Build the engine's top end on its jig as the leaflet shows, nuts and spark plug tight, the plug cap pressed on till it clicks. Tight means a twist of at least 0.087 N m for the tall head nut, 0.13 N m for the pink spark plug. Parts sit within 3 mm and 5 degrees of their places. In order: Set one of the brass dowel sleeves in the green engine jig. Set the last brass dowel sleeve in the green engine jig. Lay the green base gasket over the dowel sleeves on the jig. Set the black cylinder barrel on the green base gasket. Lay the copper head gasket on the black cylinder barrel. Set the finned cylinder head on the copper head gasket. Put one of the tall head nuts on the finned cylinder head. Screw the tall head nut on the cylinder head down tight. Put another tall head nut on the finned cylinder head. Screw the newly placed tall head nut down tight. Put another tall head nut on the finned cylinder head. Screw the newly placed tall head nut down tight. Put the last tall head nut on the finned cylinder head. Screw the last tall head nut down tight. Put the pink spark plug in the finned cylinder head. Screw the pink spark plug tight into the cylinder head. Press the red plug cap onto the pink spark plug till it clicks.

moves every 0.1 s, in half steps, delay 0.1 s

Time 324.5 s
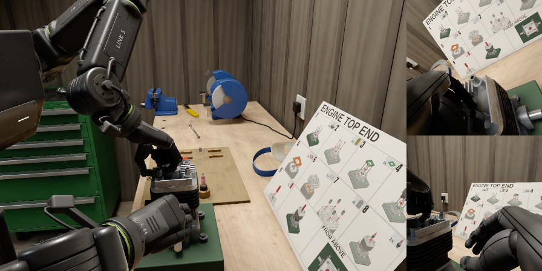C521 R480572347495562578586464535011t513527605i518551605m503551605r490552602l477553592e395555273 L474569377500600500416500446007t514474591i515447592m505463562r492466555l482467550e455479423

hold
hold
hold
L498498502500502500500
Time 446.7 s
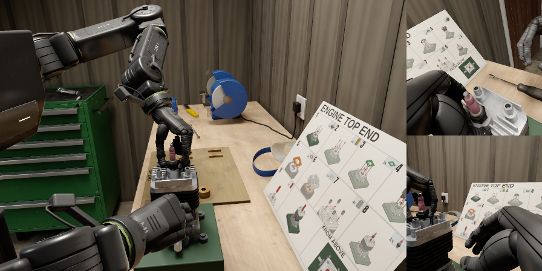C521 R480572348495563578586464535011t513527605i518551605m503551605r490552602l477553592e395555273 L480566384495594467401500515016t513480605i513440606m505464562r491466555l482468549e458500474

L495494495499404494500e532466392
hold
Ll500500501
hold
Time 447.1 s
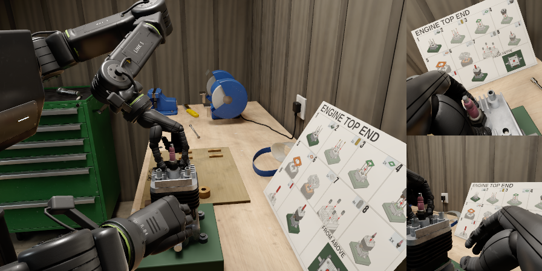C521 R480572347495562578586464535011t513527605i518551605m503551605r490552602l477553592e395555273 L480566383511594467403503474016t513481605i513440606m505464562r492466555l482467550e462496460

hold
hold
hold
L498500502500502500500t500495500i500505500e498492500
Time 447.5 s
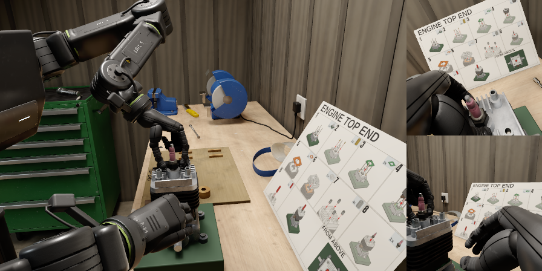C521 R480572347495563578586464535011t513527605i518551605m503551605r490552602l477553592e395555273 L480566384511594468403503474016t513481605i513440606m505464562r492466555l482468550e462496460

L500498502500504500500t500494500i500506500e496486499
L499498504500506500500t500494500i500506500e495488503
L499498504500512500500t500495500i500503500e494492511
L502498502500538500500t500496499i500506499
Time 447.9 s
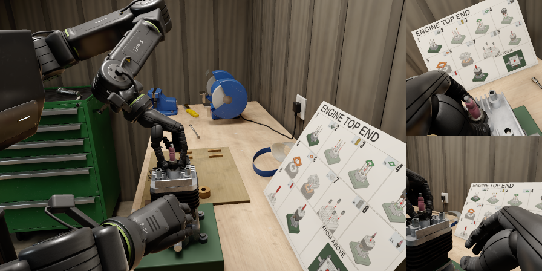C521 R480572347495562578586464535011t513527605i518551605m503551605r490552602l477553592e395555273 L480566384510594467403503477009t513476605i513445606m505464562r492466555l482468550e462494461

L504500503500572500500t501490496i502512496m500500498r500500498l500499498e475502575
L504500503500608502500t501484494i503518494m500500497l501500498
L504500503500626502500t501483494i503517494r500500497l501500498
L504496503498608500500t501483494m500500497l501500498
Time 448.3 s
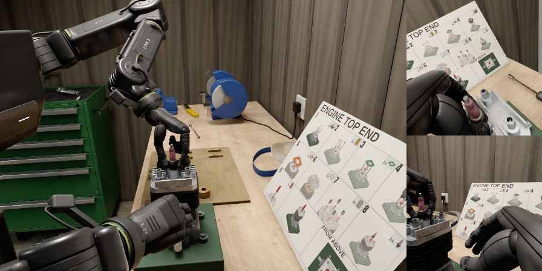C521 R480572348495563578586464535011t513527605i518551605m503551605r490552602l477553592e395555273 L480566384492594468404501527007t513475604i513447606m505464560r492466553l482467548e457494473

L502496502496576497500t501484495r500500498
L502496500496548497500m500500497r500500498l500500498
L500498500498536500500r500500498l500500498
L500498502500532502500
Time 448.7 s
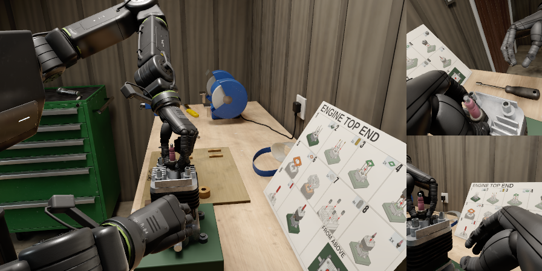C521 R480572347495562578586464535011t513527605i518551605m503551605r490552602l477553592e395555273 L480566384481594472421502561007t513475604i513446606m505464556r492466551l482467546e454489474

L500498502500532502500m500500498r500500498l500499498e493442452
L502496500500530500500
L500496498498530498500
L500498500498530498500m500499498r499499499l500499499
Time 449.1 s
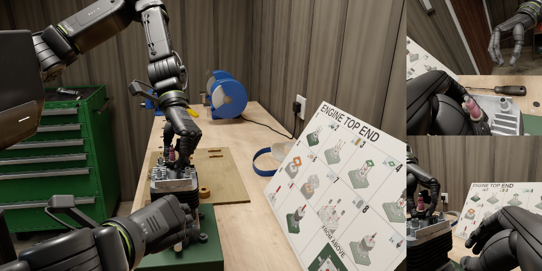C521 R480572347495562578586464535011t513527605i518551605m503551605r490552602l477553592e395555273 L480566383476594476433502574008t513475605i513447605m505464555r492466549l482466544e454483469

L500498500500546498500e523634566
L502500500500570500500
L502498498500594502500
L502498498498618502500r500499499
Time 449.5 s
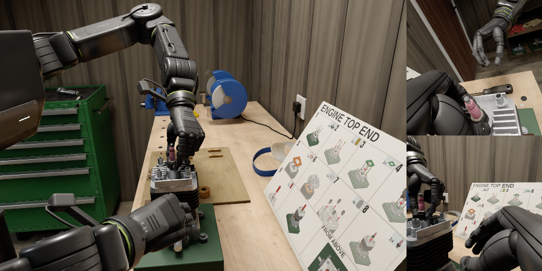C521 R480572348495563578586464535011t513527605i518551605m503551605r490552602l477553592e395555273 L480566383470594486461501592008t514476605i513447605m505463553r491465548l482465543e458505477

L499498496498634502500e548586414
L499496496495610503500
hold
L498496500498526502500
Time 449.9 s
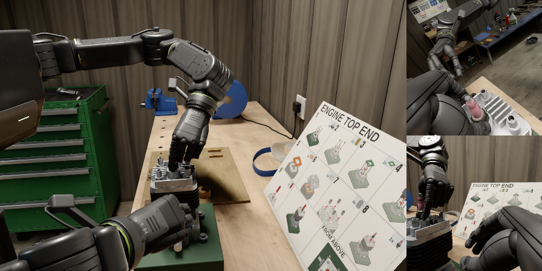C521 R480572347495563578586464535011t513527605i518551605m503551605r490552602l477553592e395555273 L481566383466594505522503597008t515475605i513447605m505463553r491465547l482465543e464516465

Lt498483494r500499499
hold
hold
L500498502502498500500t499489497i501510497
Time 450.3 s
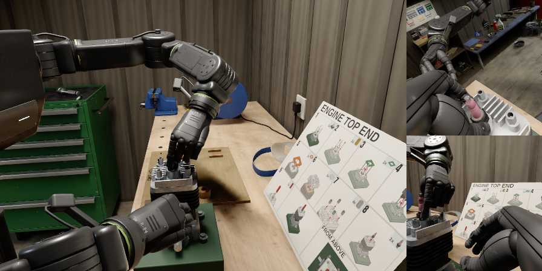C521 R480572348495563578586464535011t513527605i518551605m503551605r490552602l477553592e395555273 L480566383466594506525503597008t514475605i513447605m505463553r492464547l482465543e465516465

L500498502502496500500t500498500i500502500
L500498502502494500500t500501500i500499500
L500498502500488498500t500501500i500499500
L499498504500460498500t500502500i500498500
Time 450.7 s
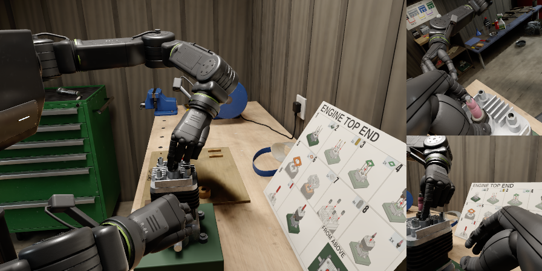C521 R480572347495563578586464535011t513527605i518551605m503551605r490552602l477553592e395555273 L481566383466594505522502597011t514478605i513445606m505463553r492464547l482465543e465516465

L498498508500428498500t500502500i500497500e473474566
L496498509500398500500t499504500i500496500m500501503r500500501l500500501e462450578
L494500511500380500500t499502500m500501506r500500503l501502503e459418563
L495498507498386500500m500501506r500503504l500502504e463394533
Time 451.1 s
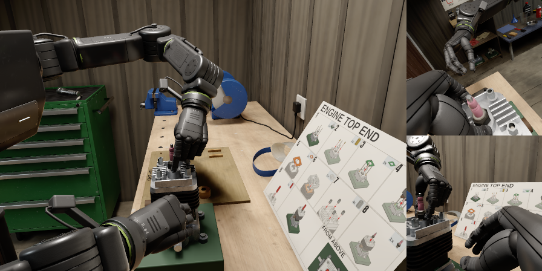C521 R480572348495563578586464535011t513527605i518551605m503551605r490552602l477553592e395555273 L481566384468594490473501596016t514481605i513442606m505464556r492464548l482466544e459509476

L493496505496404499500m500500505r500502505l500501502e469384502
L491496504496422499500m500500504r500501502l500500501e479416492
L489498504498430502500m500500502r500500502l500500501e488466500
L489500504500422502500m500500502r500501502
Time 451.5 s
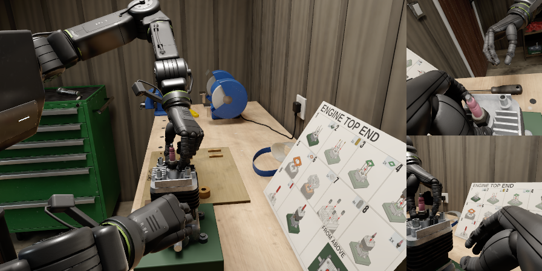C521 R480572347495562578586464535011t513527605i518551605m503551605r490552602l477553592e395555273 L480566384477594475430502571016t513481605i513441606m505464561r492466552l482467547e455494477

L493500503500396500500l500500501
L495496503498370498500r500500502l501500501e534546464
L496494499499352496500t499500500l501500501e549516408
L495492497497366493500l500500501e544472372
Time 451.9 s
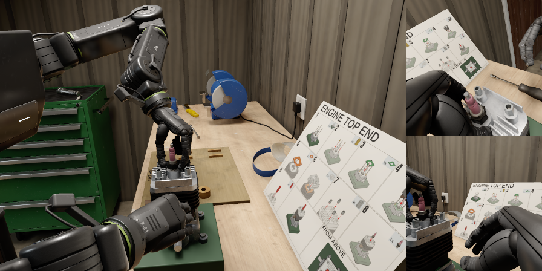C521 R480572348495563578586464535011t513527605i518551605m503551605r490552602l477553592e395555273 L480566384496594466401500513015t513480605i513441606m505464563r492467555l482467548e459500474

L495494495499410494500r500500501l500500502e529464394
L496496499501454496500
hold
hold
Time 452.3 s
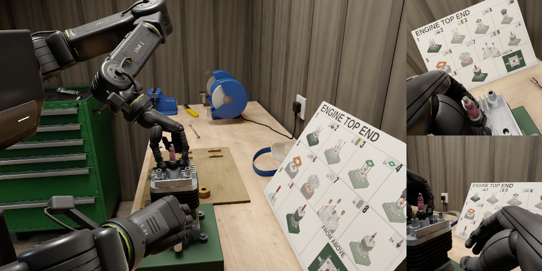C521 R480572347495562578586464535011t513527605i518551605m503551605r490552602l477553592e395555273 L480566383511594467404502474015t512480605i513441606m505464563r492467556l482467550e462496461

hold
hold
hold
L498498500500502500500t500494500i500506500e498494500
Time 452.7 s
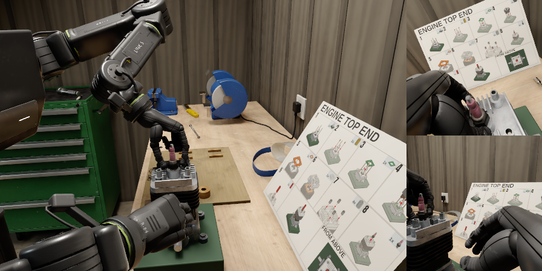C521 R480572347495563578586464535011t513527605i518551605m503551605r490552602l477553592e395555273 L480566384511594467404502473015t512480605i513441606m505464563r492467556l482467550e462496460

L498498500500504500500i500507500e496486497
L498498502500506500500t500494500i500507500e496486501
L500500502500512500500t500498499i500504499e495490507
L502500502500540500500t500492498i501510497m500500499r500500499l500500499
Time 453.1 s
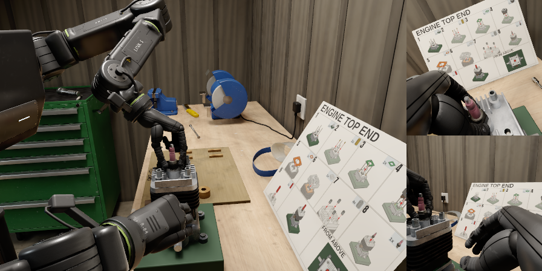C521 R480572347495563578586464535011t513527605i518551605m503551605r490552602l477553592e395555273 L480566384510594467403502477009t513476605i513445606m505464563r492467556l482467550e462494460

L502500502500572500500t501486496i502515495m500500497r500500498l501500498
L504500503500608500500t501482494i503518493r500500497e464504597
L504500503500626500500t502482494m500500497l501500498
L504498503498608500500m500500497r500500498l500500498
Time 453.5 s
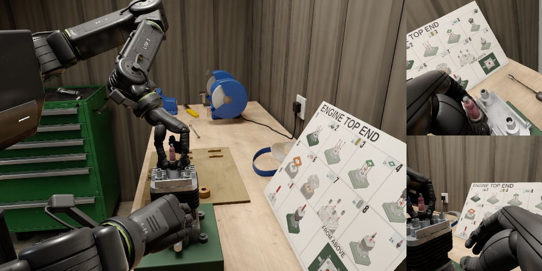C521 R480572348495563578586464535011t513527605i518551605m503551605r490552602l477553592e395555273 L480566384492594468404501527007t513475604i513447605m506464560r492467553l483467548e457494473

L502496500496576499500i503518494r500500498l500500498
L502496500496548499500m500500497r500500498l500500498
L500498500498536500500
L500498500500534500500m500500497r500500498l500499498
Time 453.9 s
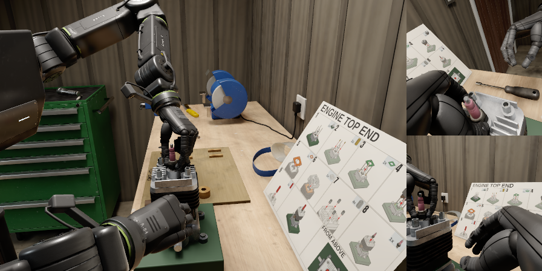C521 R480572347495563578586464535011t513527605i518551605m503551605r490552602l477553592e395555273 L480566384481594472421502561007t513475604i513447606m506464556r492467551l482467546e454489474

L500498502500532500500e493446452
L502498500500530500500
L502498498498530498500t500483494m500499499r500499498l500499499
L500498500498530498500
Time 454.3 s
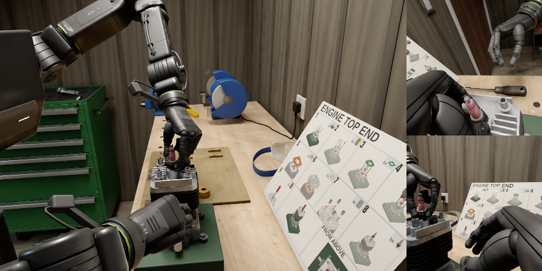C521 R480572347495562578586463535011t513527605i518551605m503551605r490552602l477553592e395555273 L480566383476594476433502574008t513476605i513448605m506463554r492467549l482466544e454483469

L500498500500546500500e526638562
L502500500502570500500
L502498500500596500500i503516494m500499499r499499499l500499499
L502498498498618502500
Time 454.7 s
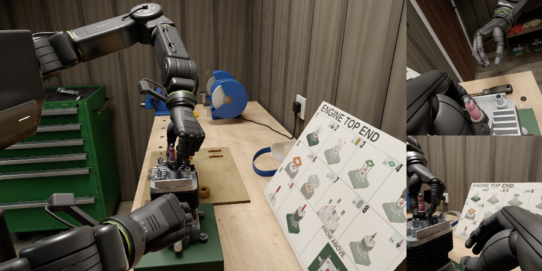C521 R480572348495563578586464535011t513527605i518551605m503551605r490552602l477553592e395555273 L480566383470594487462501592008t513476605i513448605m506462553r492466548l482465543e458504477

L501498496497632504500e548586412
L499498496495608503500
L498496498495566503500r500499500
hold
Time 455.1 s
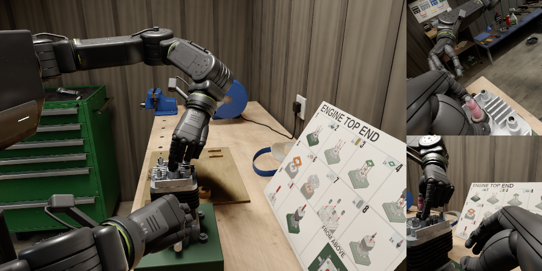C521 R480572347495563578586464535011t513527605i518551605m503551605r490552602l477553592e395555273 L480566383466594505522503598009t514476605i514448606m506462553r491465547l482464543e464516465

L500498502500508500500
L500498502
hold
Lt499489497i501510497
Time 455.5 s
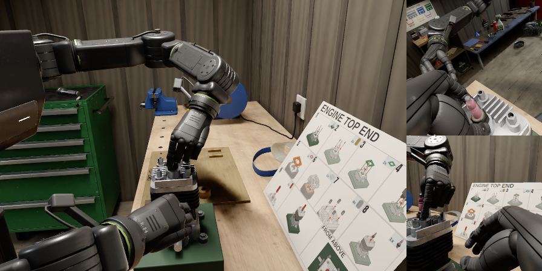C521 R480572348495563578586464535011t513527605i518551605m503551605r490552602l477553592e395555273 L480566383466594506525503597009t514476605i514448606m506462553r491464547l482464543e465516464

L500498502502496500500t500498500i500502500
L500498502502494498500t500501500i500499500
L500498502502492498500t500501500i500499500
L499498504500482498500t500502500i500498500
L499498506500452500500i500497500
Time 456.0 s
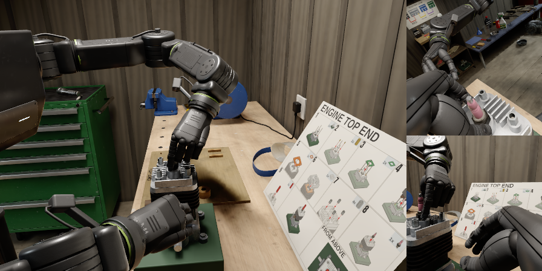C521 R480572347495562578586464535011t513527605i518551605m503551605r490552602l477553592e395555273 L481566383466594505521502598012t514479605i514446606m506462553r491464547l482464543e464515465

L498500508500418500500t499504499i500495499m500501503r500500501l500501502e469472571
L496500509500392500500t499502499m500502506r500501503l500501503e460442578
L494498509500380498500t499501500i499498500m500502506r500503504l500501503
L493496507498394500500i499499500m500500505r500501505l501502504
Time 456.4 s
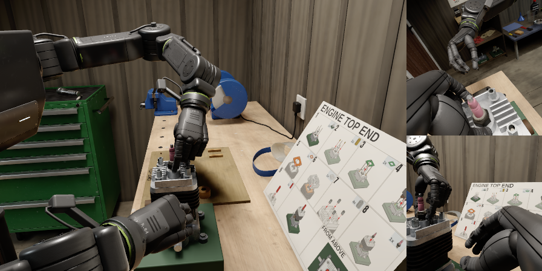C521 R480572348495563578586464535011t513527605i518551605m503551605r490552602l477553592e395555273 L481567384469594489468500595016t513481604i513441605m506464558r491466550l481465545e459507476

L493494505496414499500m500500504l501501504
L491496504496430501500r500499503l500500502e479408482
L491498502498438502500r500500502l500500501e491466496
L491500502500432502500l500500501
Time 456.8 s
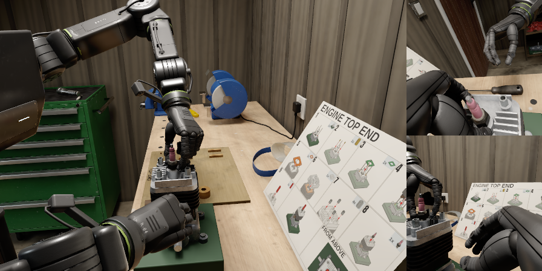C521 R480572347495562578586464535011t513527605i518551605m503551605r490552602l477553592e395555273 L480566384477594475429502571016t513481605i513441605m506464562r491466554l482466549e455492476

L493500503500406500500r500500501
L495496505500378498500r500500501e529552475
L496494501499356496500e544526421
L495492497497358493500e544476370
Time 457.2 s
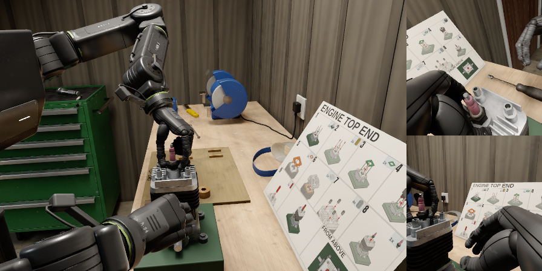C521 R480572348495563578586464535011t513527605i518551605m503551605r490552602l477553592e395555273 L480566384494594467402500518016t513481605i513441605m506464562r491466555l482467550e458499474

L495494495499400494500e531464386
L495496497501446494500
hold
hold
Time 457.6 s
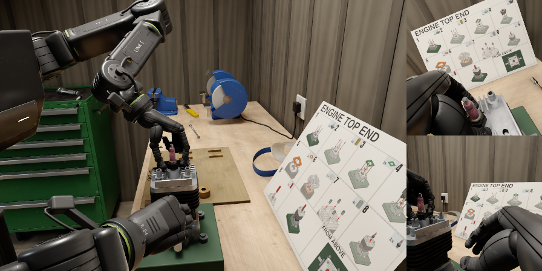C521 R480572347495562578586464535011t513527605i518551605m503551605r490552602l477553592e395555273 L480566383512594467403503474016t513481605i513441605m506464562r491466555l482467550e462495460

hold
L499500504
hold
Lt500496500i500503500l501501501
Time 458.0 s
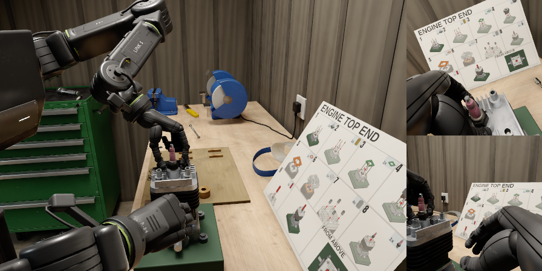C521 R480572347495563578586464535011t513527605i518551605m503551605r490552602l477553592e395555273 L480566384512594468404503474016t513481605i513441605m506464562r491466555l482467550e462495459

L500498502500502500500t500494500i500504500e498492502
L499498504500504500500t500494500i500504500e496488501
L499498504500506500500t500495500i500505500e495488505
L499500504500514500500t499500499i500504500e495496515
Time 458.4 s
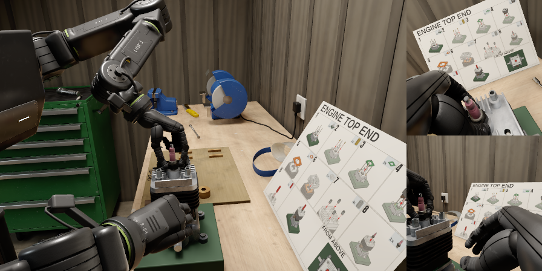C521 R480572347495562578586464535011t513527605i518551605m503551605r490552602l477553592e395555273 L480566384511594468403503475009t513476605i513445605m506464562r492466556l482467550e462493460

L502500502500542500500t499497499i500501500
L504500503500576502500t500491498i501507498r500500499l500500499e474502578
L503500505500612502500t501484496i502512496m500500498r500500497l500500498
L503500505500626502500t501481494i503516494m500500497
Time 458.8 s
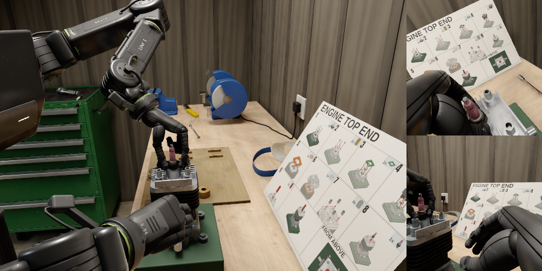C521 R480572347495562578586464535011t513527605i518551605m503551605r490552602l477553592e395555273 L480566383498594467401502510008t514475605i513446605m506464561r492466554l482467549e458493469

L504498503496606499500l501500498
L504496501496572499500t500484494m500500497r500500498l501500498
L502496500496546499500t499485495r500500498
L502496500498536500500t499484495m500500497r500500498l500500498e493456472
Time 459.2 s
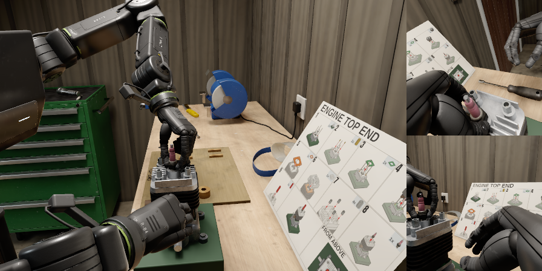C521 R480572347495563578586464535011t513527605i518551605m503551605r490552602l477553592e395555273 L480566384482594471418502557007t514474604i513446605m506464557r492466552l483467547e454490475

L500498500498532500500e491438453
L502498502500530498500m500500497r500500498l500500498e493446454
L502496500500530498500e500482480
L502496498498530498500
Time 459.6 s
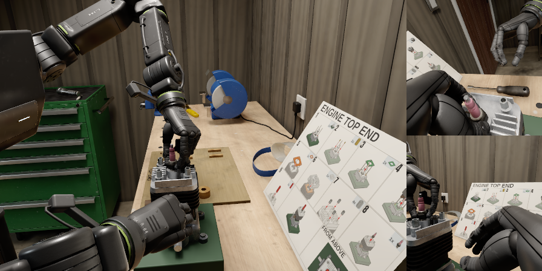C521 R480572347495562578586464535011t513527605i518551605m503551605r490552602l477553592e395555273 L480566384477594475430502571007t514474605i513446605m506464554r492467550l482467545e453482469

L502498500498530500500t500483494m500499499r500499498l500499499
L502498500498542500500e523626560
L504498501500568500500
L502498498500592502500
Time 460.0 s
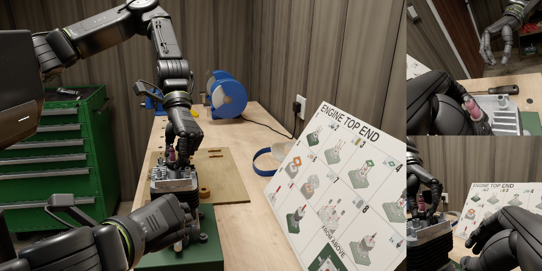C521 R480572348495563578586464535011t513527605i518551605m503551605r490552602l477553592e395555273 L480566383473594481448502585008t514475605i513447605m506463553r492466548l482466544e457498477

L503498496500616502500
L501496494497632504500m500499499r500499499l500499499
L499496496495612503500e540558412
L498496498495570503500
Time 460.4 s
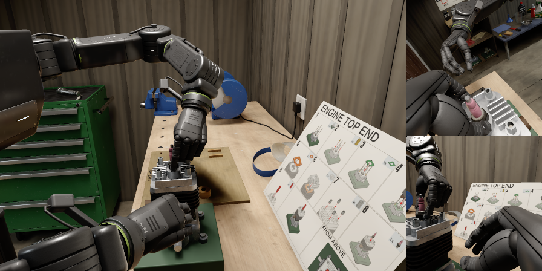C521 R480572347495563578586464535011t513527605i518551605m503551605r490552602l477553592e395555273 L480566383466594503512501599008t515475605i514446605m506462552r492465547l482465543e464515468

hold
L498496502498510500500
hold
L500496500
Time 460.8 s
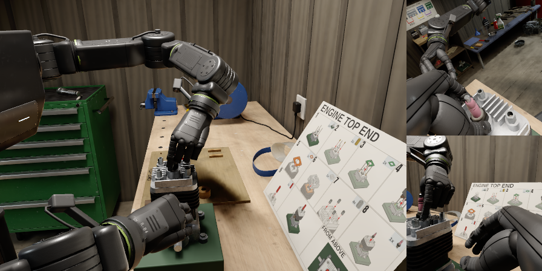C521 R480572348495563578586464535011t513527605i518551605m503551605r490552602l477553592e395555273 L480566383466594506525503597008t515475605i513446605m506462552r492465547l482465543e465516465

hold
Lt497483494r499499500
L498500502
hold
hold
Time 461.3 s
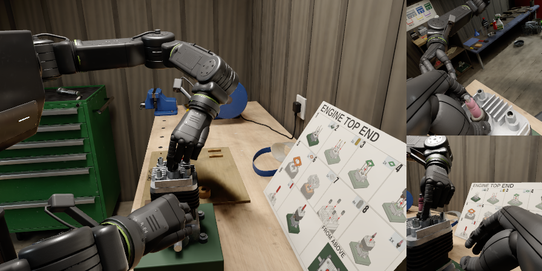C521 R480572348495563578586464535011t513527605i518551605m503551605r490552602l477553592e395555273 L480566383466594506526503597008t514475605i513446605m506462552r491464547l482465543e465516465

hold
L500496500500498500500t499487496i502512496
L502496500500494500500t499496499i500504499
L502496500500492500500t500501500i500499500
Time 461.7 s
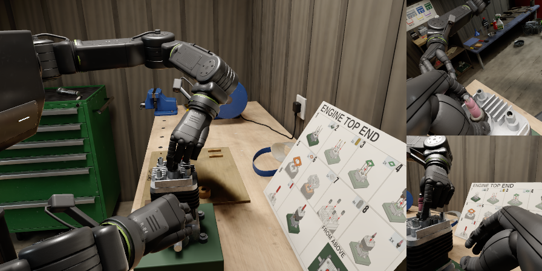C521 R480572348495563578586464535011t513527605i518551605m503551605r490552602l477553592e395555273 L480566383466594506525503597009t514475605i514446605m506462552r491464547l482465543e465516465

L500496500500488500500t500501500i500499500
L499498504502462500500t499501500i500498500
L497498505502430500500t499502500i500497500e476476558
L496498509500398500500t499502500
